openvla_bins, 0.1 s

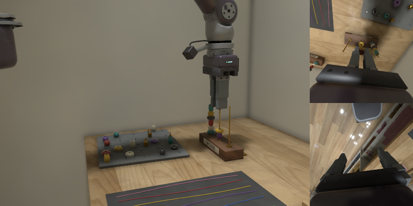R -229 50 141, 4 98 21, 49 -21 85, 94. L 164 0 731, 3 98 21, -26 -19 95, 17. Base. Camera 291, -4 -98 -21

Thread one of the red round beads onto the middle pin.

128 128 128 128 128 128 255 129 138 130 128 128 128 39 128 128 128
